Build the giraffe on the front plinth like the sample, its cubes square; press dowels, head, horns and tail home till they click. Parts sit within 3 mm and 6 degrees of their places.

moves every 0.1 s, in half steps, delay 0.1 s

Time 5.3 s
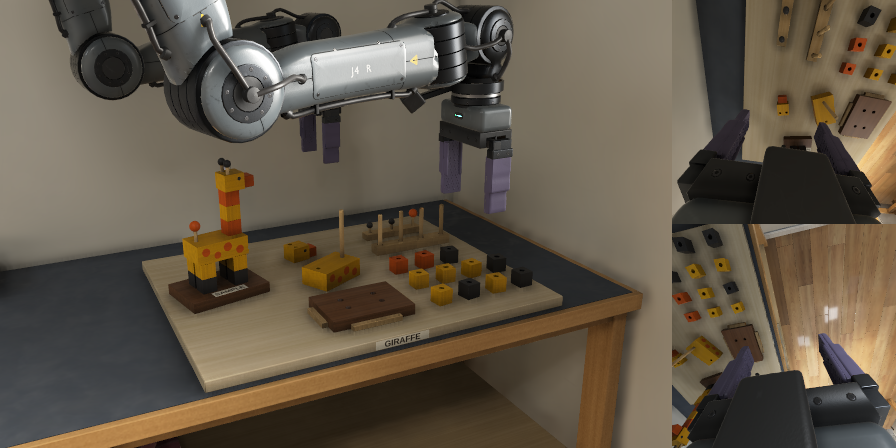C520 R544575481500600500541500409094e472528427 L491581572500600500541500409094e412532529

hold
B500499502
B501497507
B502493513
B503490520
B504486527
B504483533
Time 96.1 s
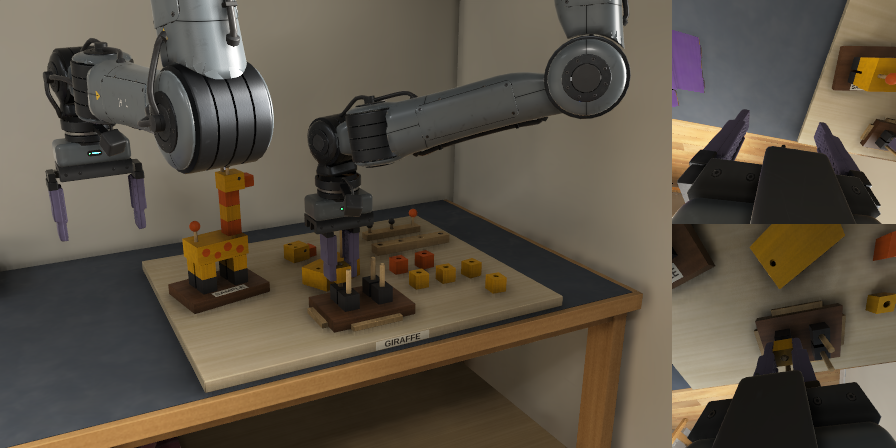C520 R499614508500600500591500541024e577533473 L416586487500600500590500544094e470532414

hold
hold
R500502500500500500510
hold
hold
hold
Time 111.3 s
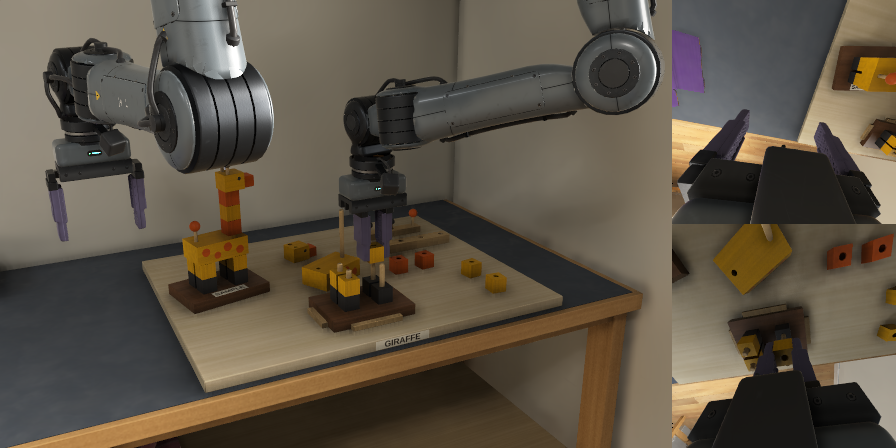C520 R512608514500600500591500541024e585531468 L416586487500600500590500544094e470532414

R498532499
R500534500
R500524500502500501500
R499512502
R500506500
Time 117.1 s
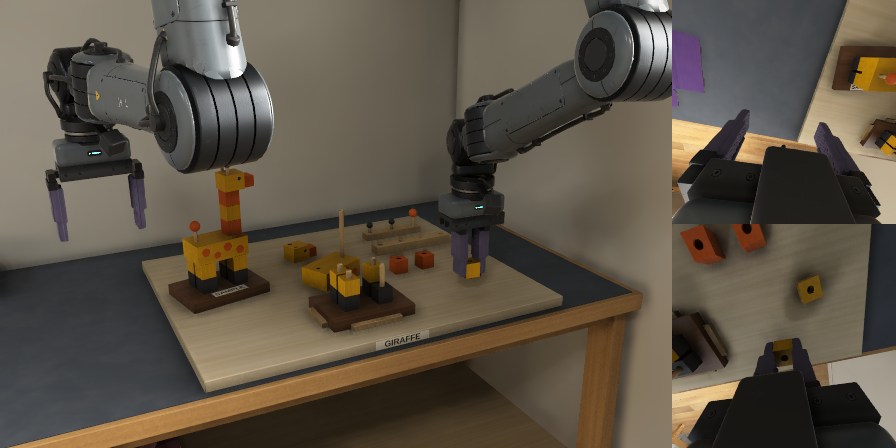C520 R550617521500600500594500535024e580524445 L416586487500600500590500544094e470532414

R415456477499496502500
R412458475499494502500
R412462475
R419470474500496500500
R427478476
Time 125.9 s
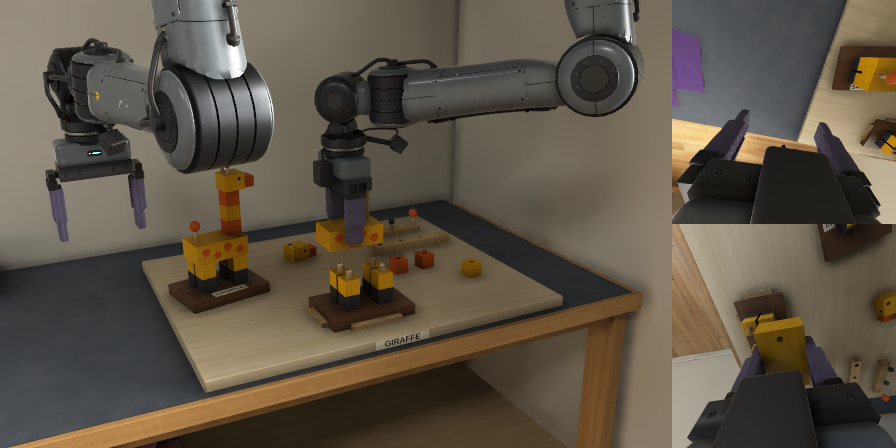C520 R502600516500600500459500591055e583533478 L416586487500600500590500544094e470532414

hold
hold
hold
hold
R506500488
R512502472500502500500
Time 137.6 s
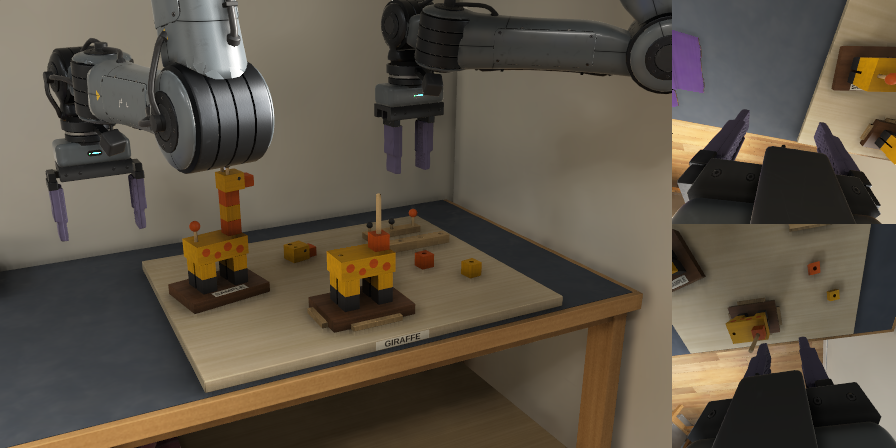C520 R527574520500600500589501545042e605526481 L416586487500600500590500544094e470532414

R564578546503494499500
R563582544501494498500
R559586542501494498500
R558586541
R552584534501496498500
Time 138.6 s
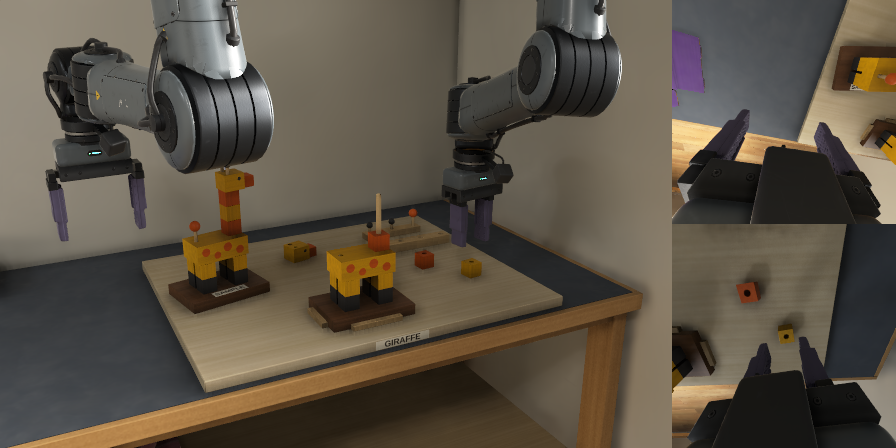C520 R556613541500600499585500553042e566530457 L416586487500600500590500544094e470532414

hold
hold
hold
R500516500e499502502
R500534500500502500500e497502505
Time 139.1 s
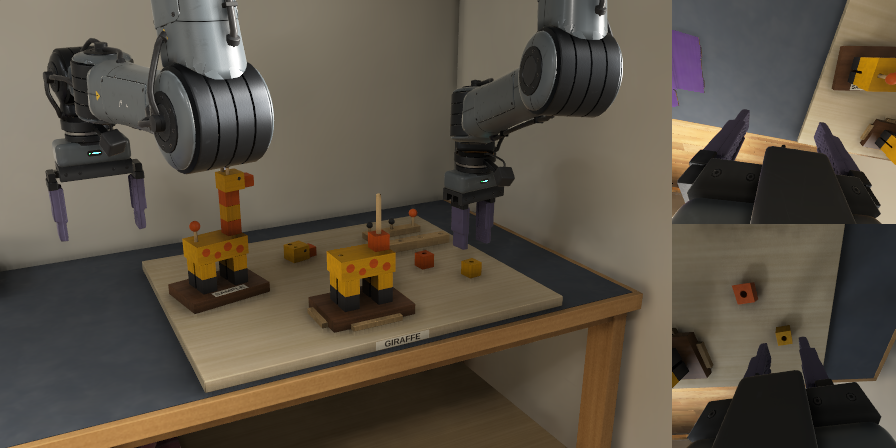C520 R557614541500600500585500553042e566530457 L416586487500600500590500544094e470532414

R500546500e496504512
R500552500500502500488e499504515
R500544500e500504513
R500528500e498502508
R500512500
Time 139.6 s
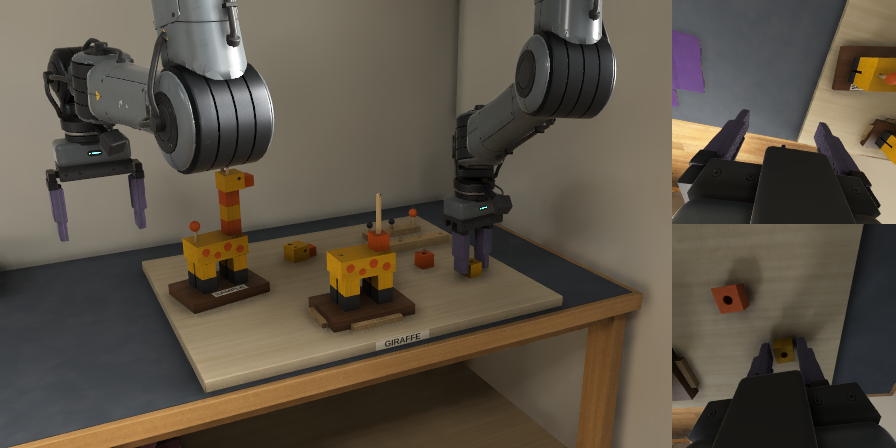C520 R557626541500600500585500552030e566531461 L416586487500600500590500544094e470532414

hold
hold
R500500500500500500485
hold
hold
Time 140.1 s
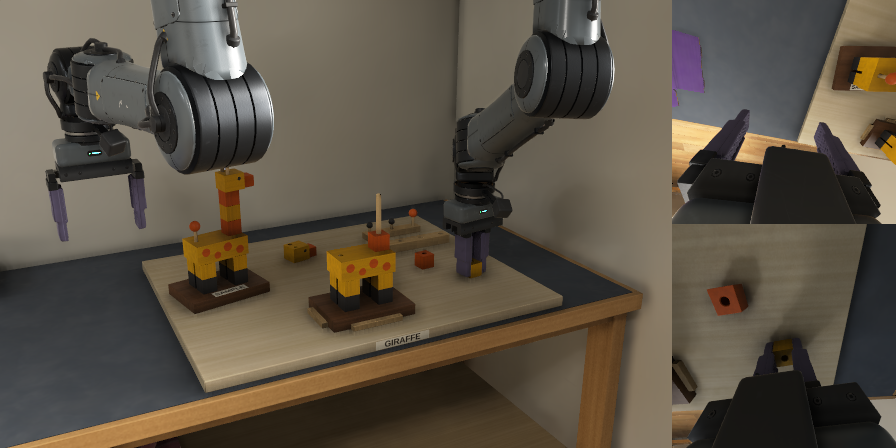C520 R557627541500600500586500552024e566531461 L416586487500600500590500544094e470532414

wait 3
R489484494
R478464486
R466444478500502500500
R458428472500504500500
R450420470500506500500
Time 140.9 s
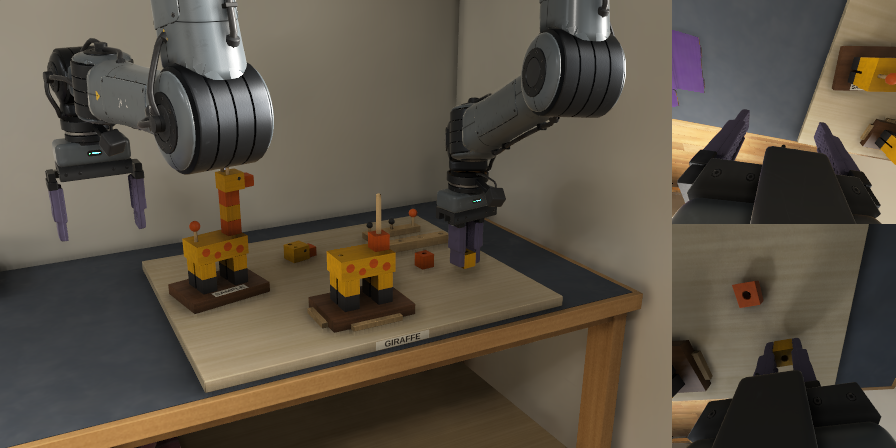C520 R552619539500600500586500551024e568530457 L416586487500600500590500544094e470532414

R445418467500506500500
R443416466499506502500
R444416464499506502500
R442418463497506501500
R441422463498506499500
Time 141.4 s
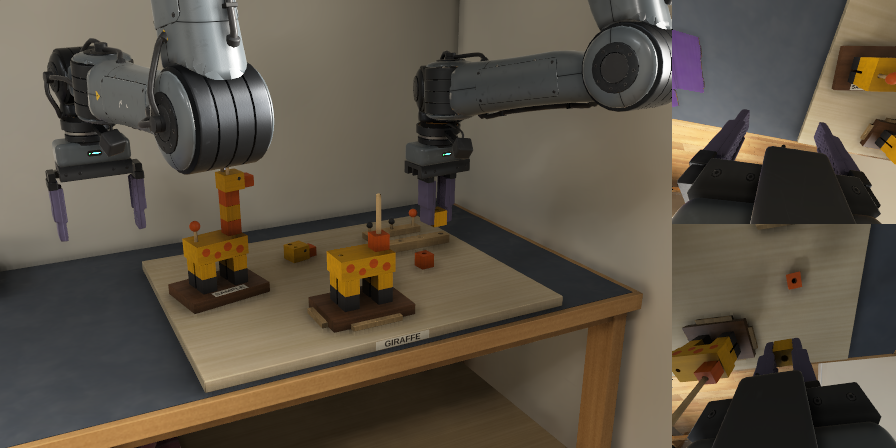C520 R538597530500600501589500546024e588528459 L416586487500600500590500544094e470532414

R437424461500506500500
R438430459
R436442458497504501500
R437456461497504501500
R450478470500504500500
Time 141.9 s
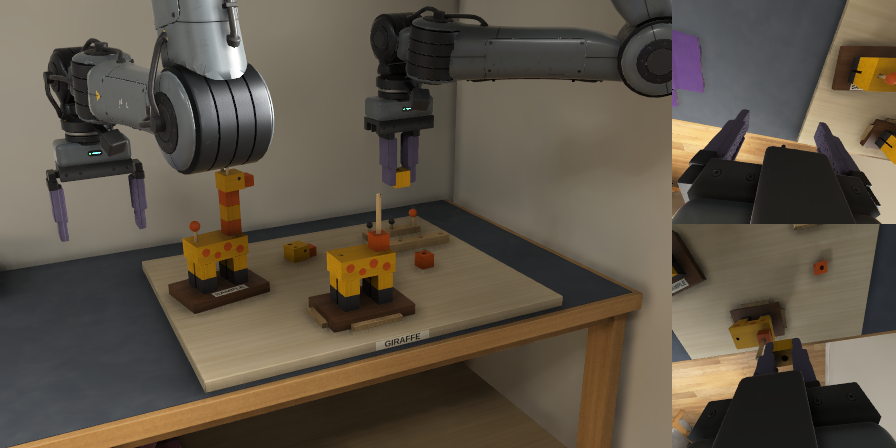C520 R521577518500600500591500542024e602528486 L416586487500600500590500544094e470532414

R469494482
R484502492
hold
hold
hold
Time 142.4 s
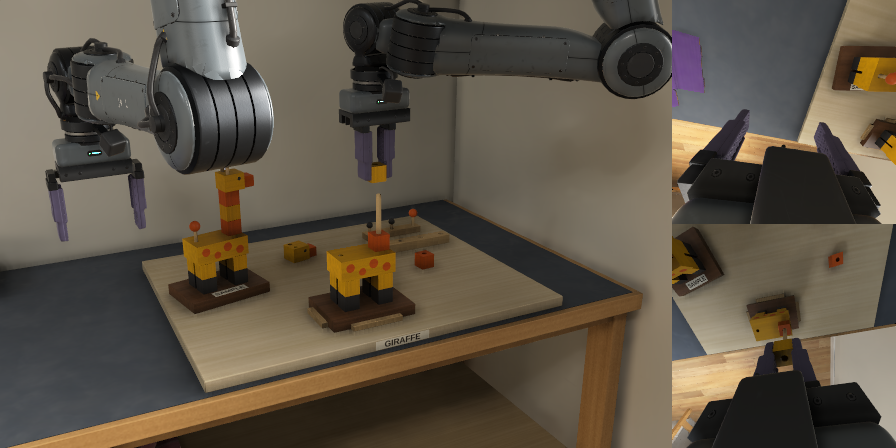C520 R513575513500600500591500541024e598529492 L416586487500600500590500544094e470532414

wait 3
R504506493
R507512486
R506518488
R503522495
R501520498
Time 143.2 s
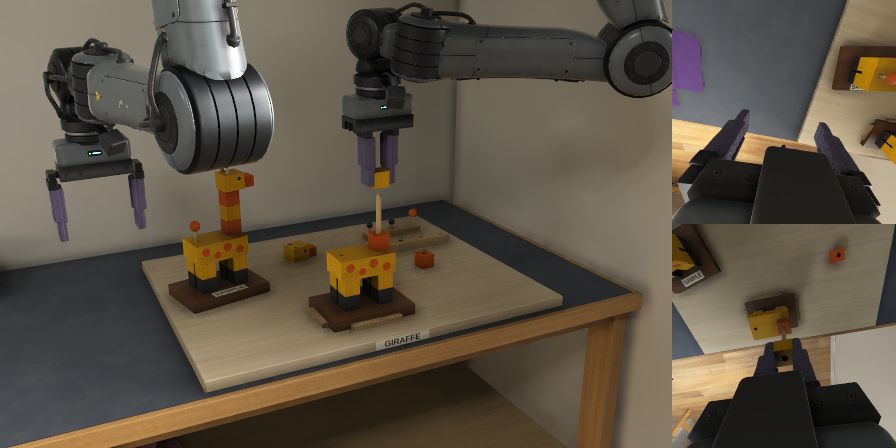C520 R514577511500600500591500541024e599529491 L416586487500600500590500544094e470532414

R501520498
R500534500
R499550502
R500560500
R500560500500500500500
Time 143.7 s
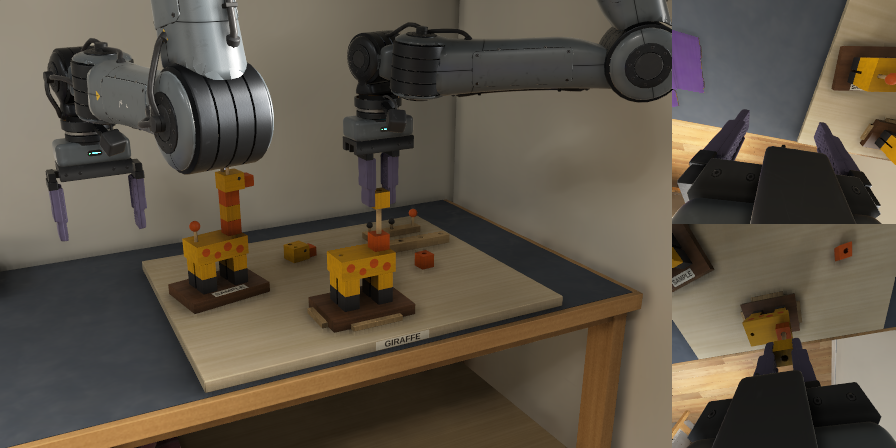C520 R514586511500600500591500541024e597530484 L416586487500600500590500544094e470532414

R500544500
R500522500
hold
hold
hold
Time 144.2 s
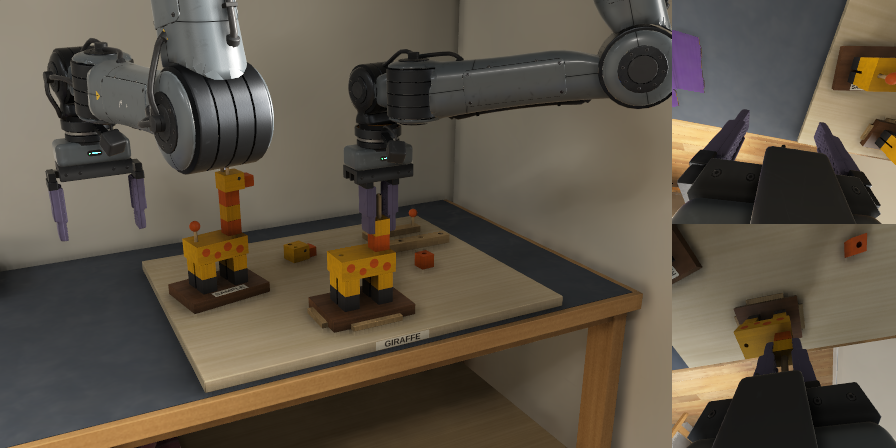C520 R514595511500600500591500541024e594530476 L416586487500600500590500544094e470532414

R500502500500500500510
hold
hold
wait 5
R499480502
R499462502500500500508
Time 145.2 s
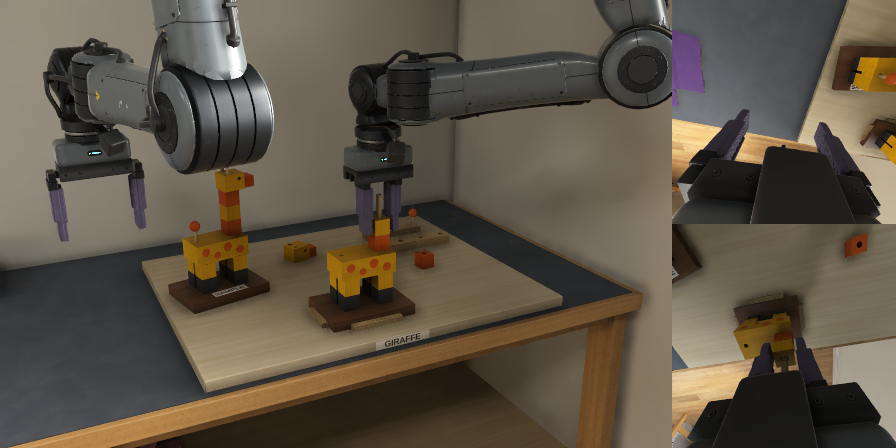C520 R514596511500600500591500541034e594530475 L416586487500600500590500544094e470532414

R499458506
R494464511
R484480535500498500500
R475496561
R478514581500496500500
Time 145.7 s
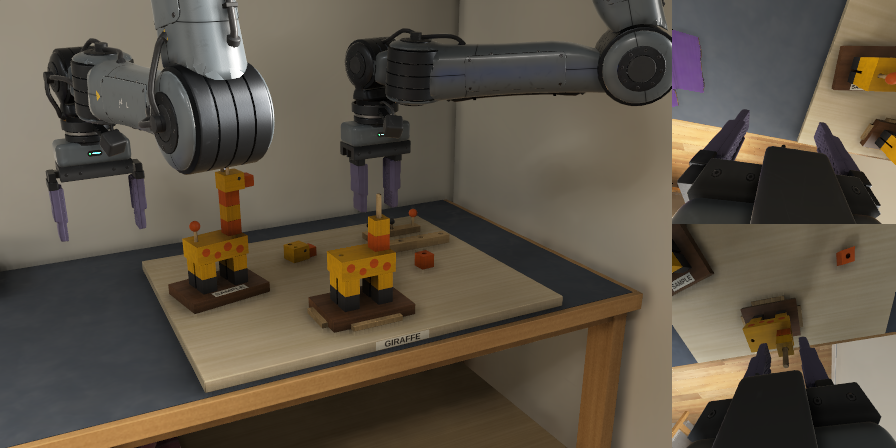C520 R513587515500600500591500541042e594531483 L416586487500600500590500544094e470532414

R486528592500494500500
R501540593500496500500
R517546590500496500500
R536554579502494501500
R550558569502494501500
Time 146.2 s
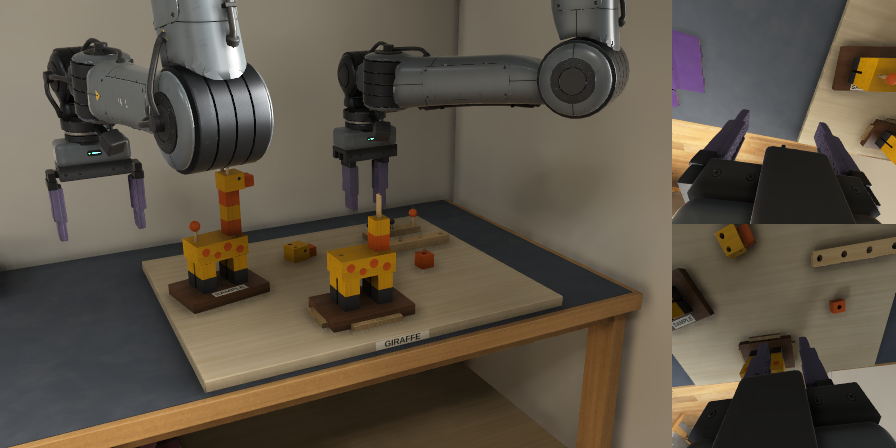C520 R511595539500600499589500545042e577534480 L416586487500600500590500544094e470532414

R566558552501494498500
R574554540
R579548525502496501500
R575540512502496501500
R557528503
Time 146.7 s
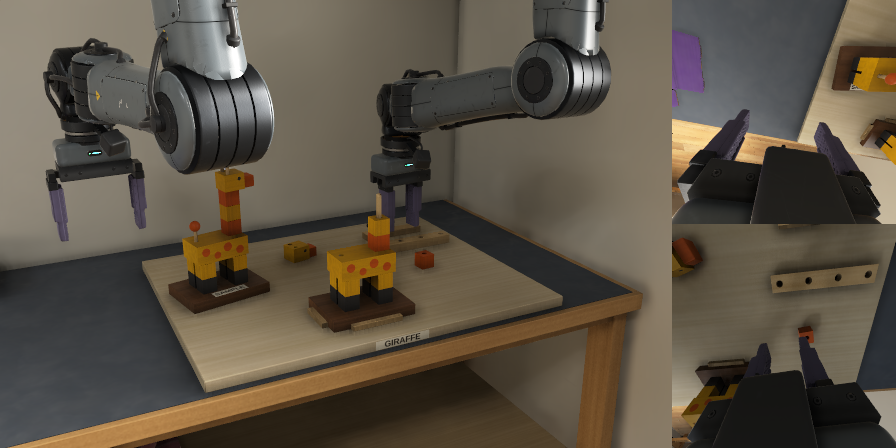C520 R529610552500600499587501549042e569534475 L416586487500600500590500544094e470532414

R536514500
R516506499
hold
hold
hold
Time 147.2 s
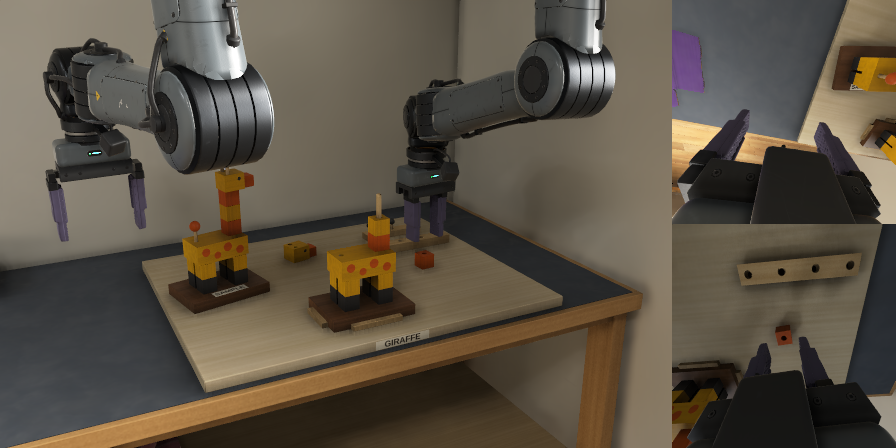C520 R537614552500600500587500550042e569533472 L416586487500600500590500544094e470532414

hold
R500514500
R500532500
R500546500500502500500
R500552500500502500488
R500542500
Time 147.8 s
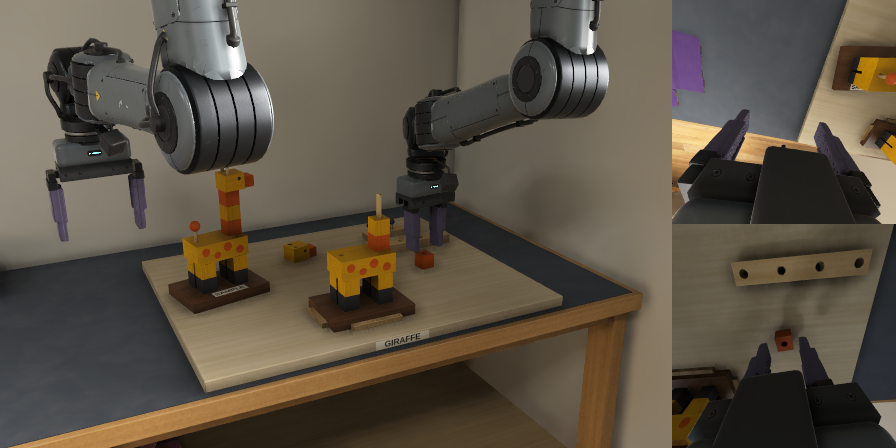C520 R537620552500600500587500549042e567534473 L416586487500600500590500544094e470532414

R500526500
R500512500
hold
hold
R500500500500500500485
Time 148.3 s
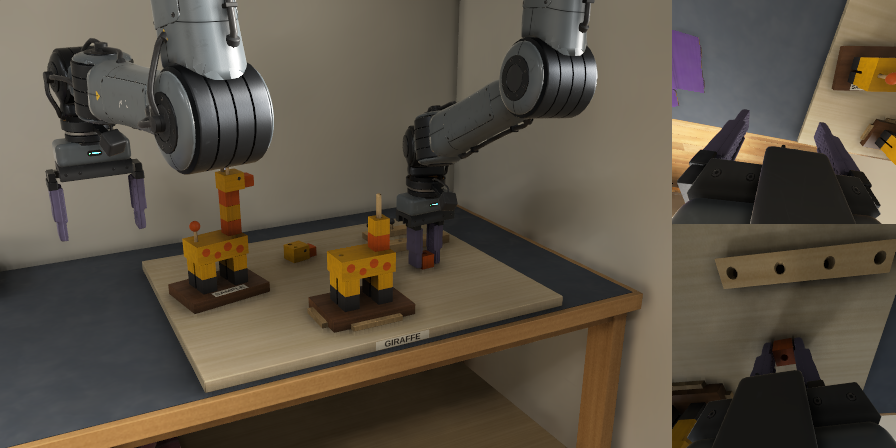C520 R537627552500600500587500549030e565534475 L416586487500600500590500544094e470532414

hold
hold
hold
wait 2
R497484494500502500500
R491464486
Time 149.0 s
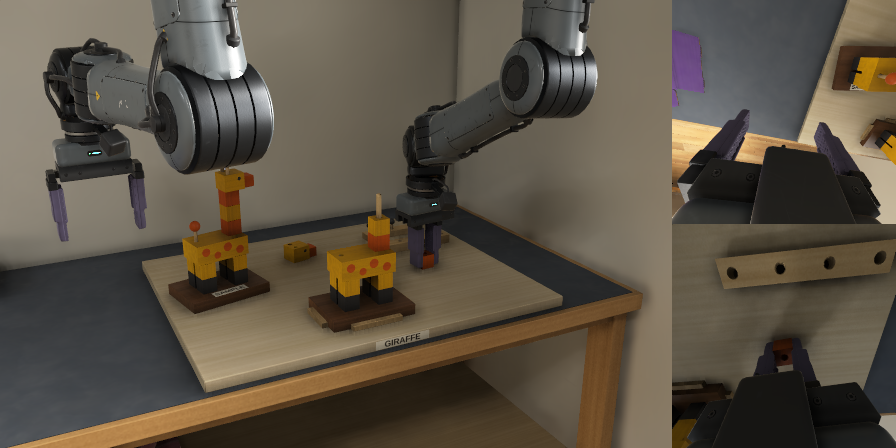C520 R537626552500600500587500549024e565534475 L416586487500600500590500544094e470532414

R484442474500502500500
R478426464
R474418459500504500500
R473414457
R470416453498504499500
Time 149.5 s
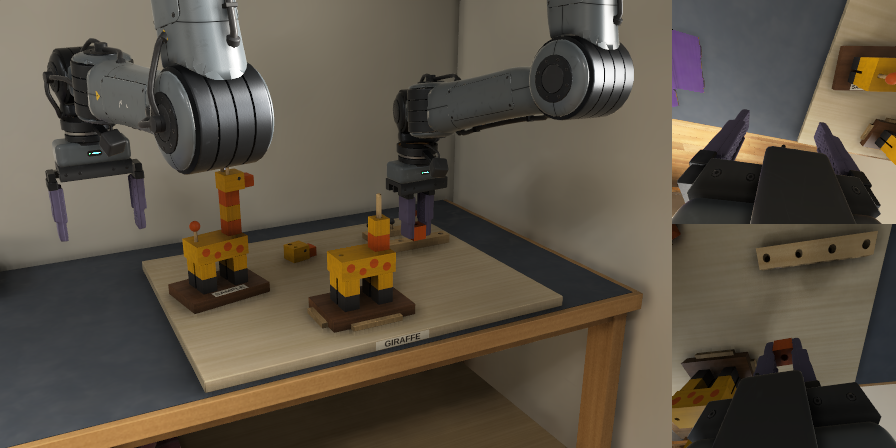C520 R532608544500600501589500546024e573533468 L416586487500600500590500544094e470532414

R468418449498504499500
R466418449500504500500
R465420446500504500500
R464424443497504501500e553492563
R461430440497504501500e538492567
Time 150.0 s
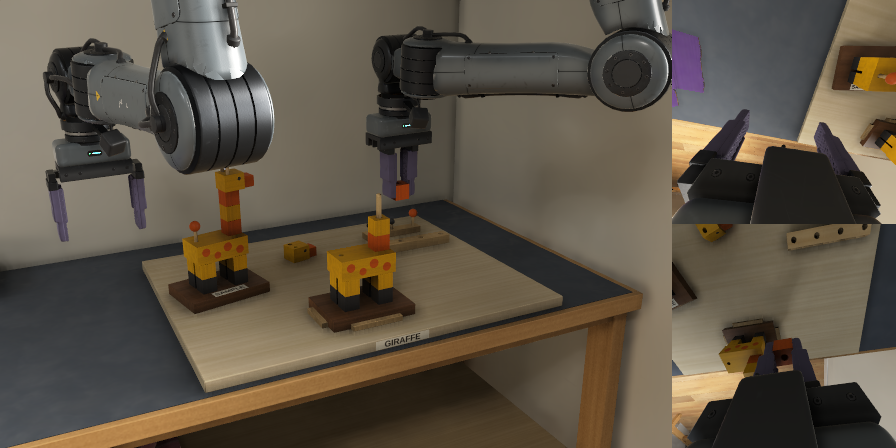C520 R523585529500600501590499543024e592531475 L416586487500600500590500544094e470532414

R461444437
R463460440498502499500
R472480454
R483496471500502500500
R491502486
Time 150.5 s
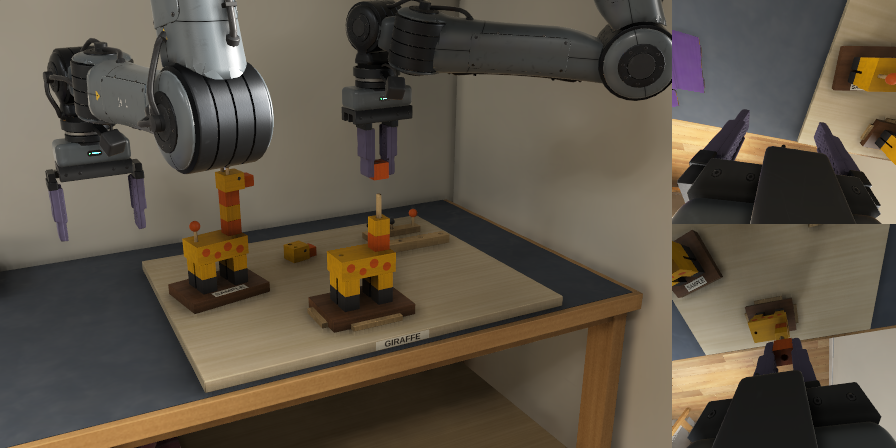C520 R514574515500600500591500541024e598529489 L416586487500600500590500544094e470532414

R497502496
hold
hold
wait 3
R504506493
R507512486
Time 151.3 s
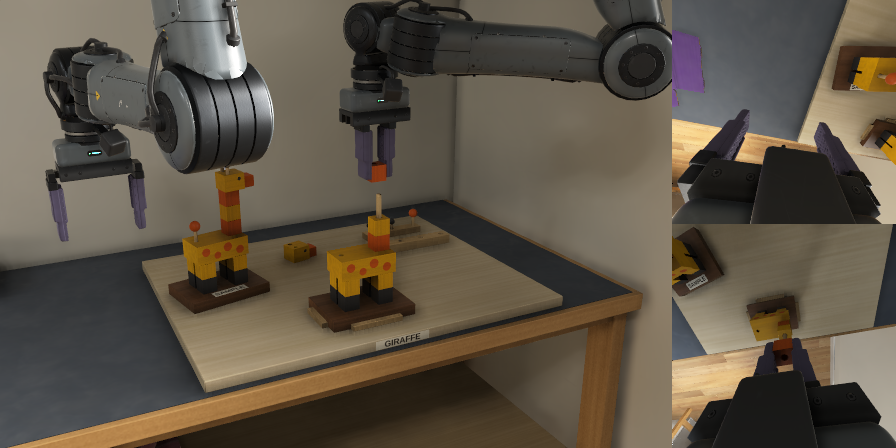C520 R513575513500600500591500541024e597529490 L416586487500600500590500544094e470532414

R507518486
R504522493
R501520498
R500518500
R499522502
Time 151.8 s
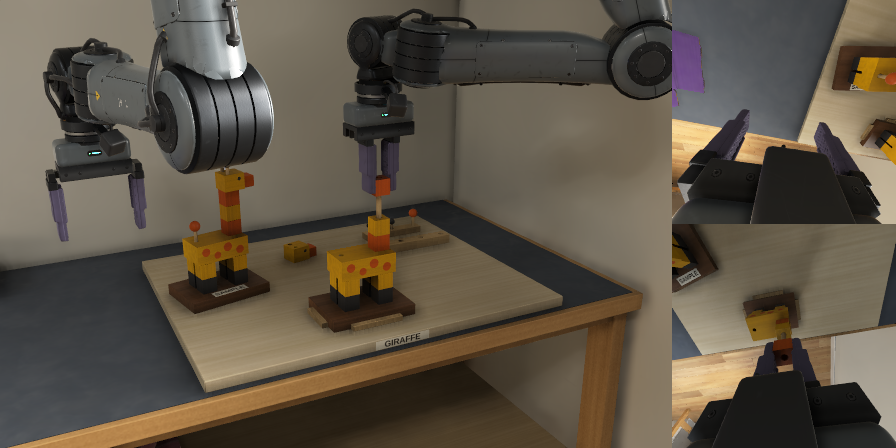C520 R515580511500600500591500541024e599529487 L416586487500600500590500544094e470532414

R500528500
R500534500
R500534500
R500524500
R500514500
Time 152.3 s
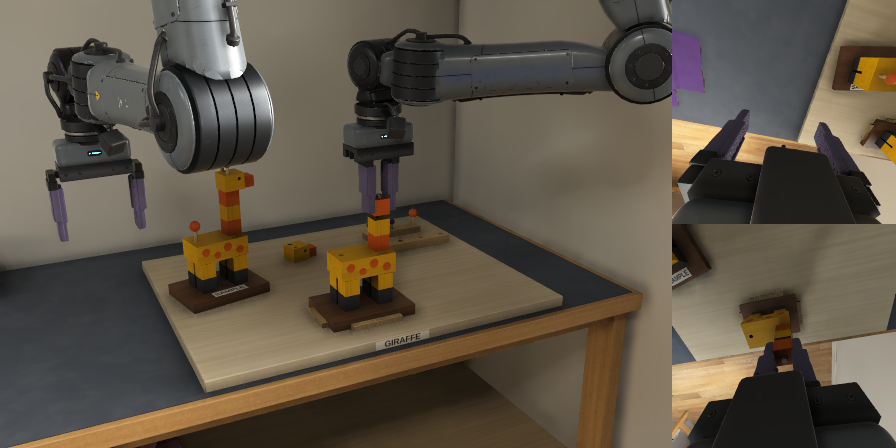C520 R514587511500600500591500541024e597530481 L416586487500600500590500544094e470532414

R500508500
hold
hold
R500502500500500500510
hold
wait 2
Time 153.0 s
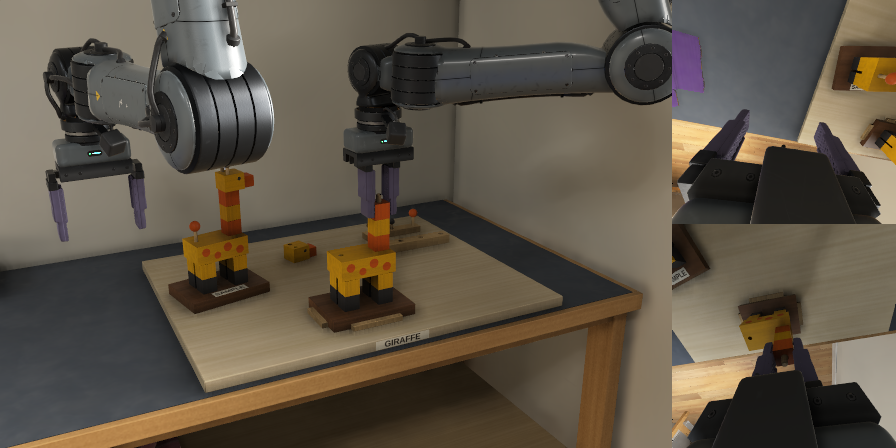C520 R514589511500600500591500541033e597530480 L416586487500600500590500544094e470532414

hold
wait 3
R500478500
R500458500500498500518
R497454510500494500500
R491462518500488500500
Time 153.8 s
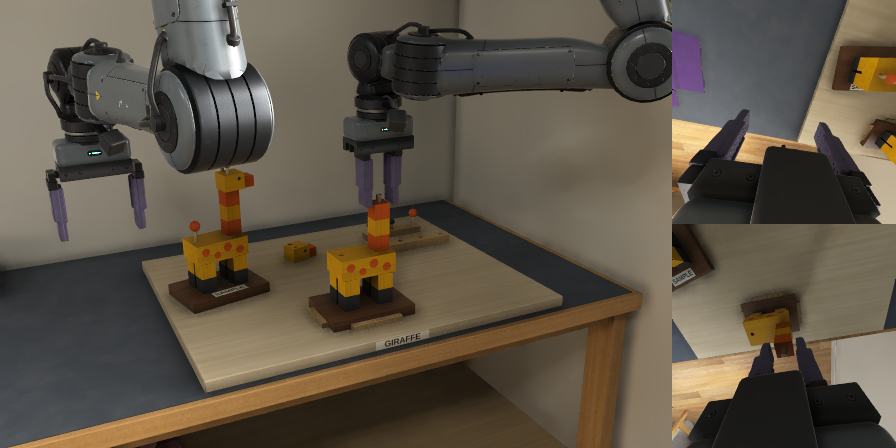C520 R514583511500600500591500542034e598529483 L416586487500600500590500544094e470532414

R474484541500470500500
R460506565500450500500
R451528578500434500500
R451544583500424500500
R452554581500416500500
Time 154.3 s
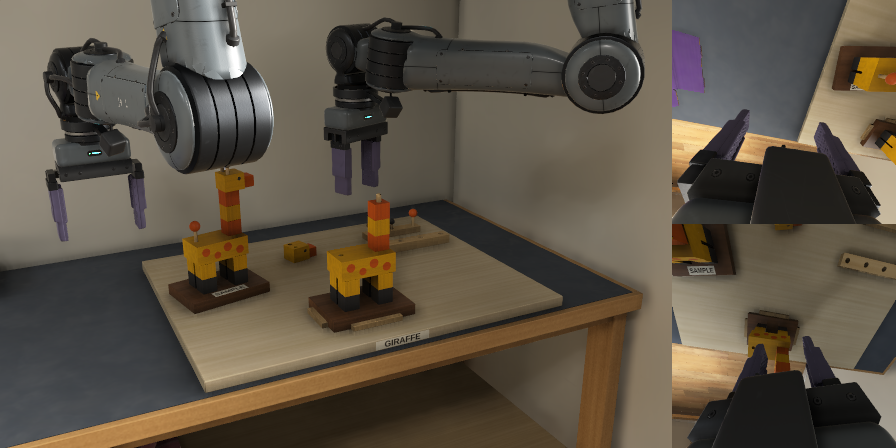C520 R505584527500600500565500576052e586533484 L416586487500600500590500544094e470532414

R453558577500412500500
R456560576502412501500
R457560575502414501500
R456562576502414501500
R453562577502416501500
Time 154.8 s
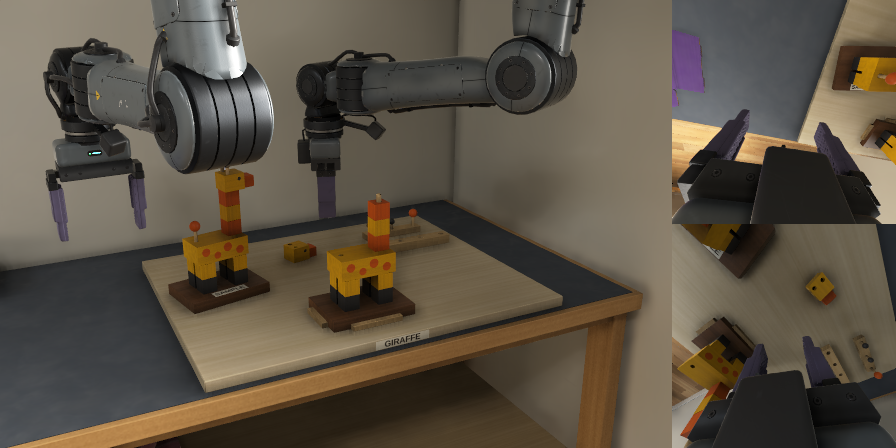C520 R493600547500600500489500599052e564534489 L416586487500600500590500544094e470532414

R456554576500426500500
R460546569500438500500
R471532552501458503500
R483518532501476503500
R493508514
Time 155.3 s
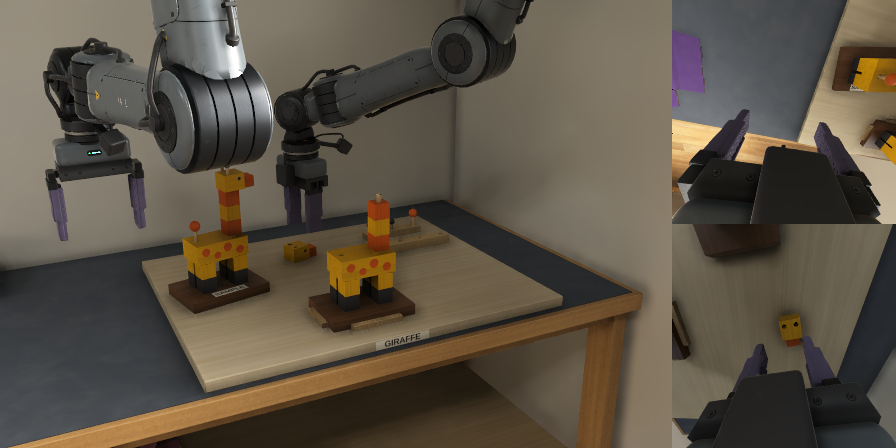C520 R482612565500600500437500578052e548527510 L416585487500600500590500544094e470532414

R497500505500498500500
hold
R500500500
B500501499
B501509494
B504520487
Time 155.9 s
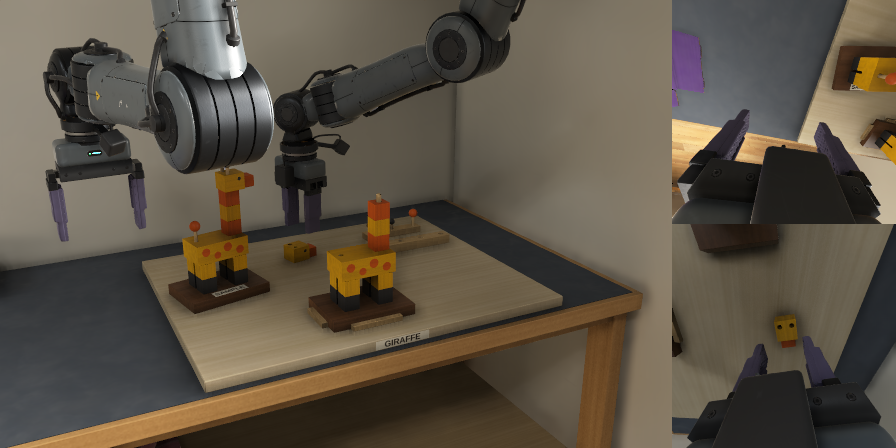C520 R482613566500600500435500576052e547526512 L416586487500600500590500544094e470532414

B505525483
B504520487
hold
hold
hold
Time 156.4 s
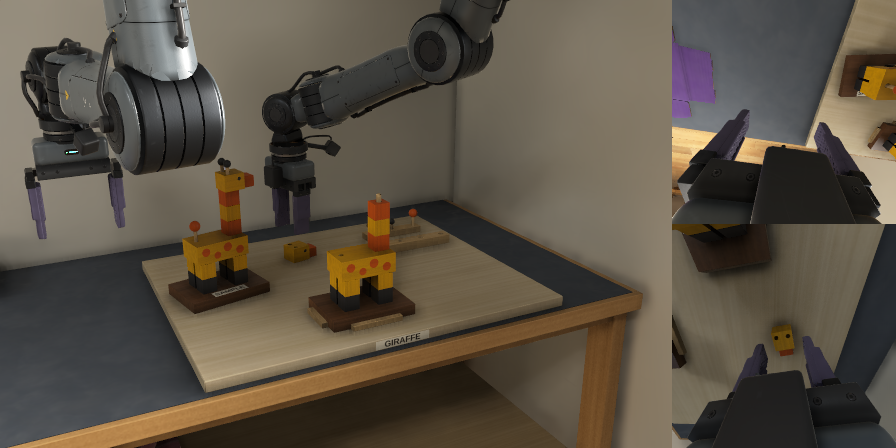C520 R477613565500600500439500579052e540526509 L408585489500600500592500540094e460532414

hold
hold
hold
R499516497
R497534497
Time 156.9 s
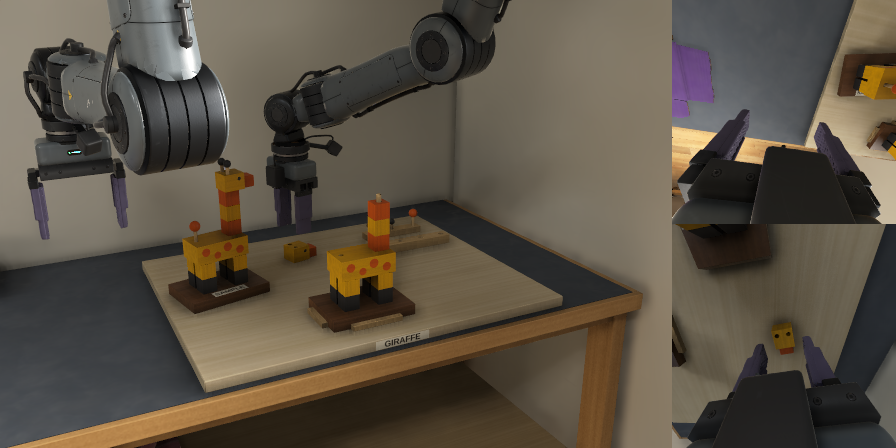C520 R478613565500600500439500579052e541526509 L409586489500600500591500540094e460532414

R497548497
R498556499500500500487
R500546500
R500528500
R500514500
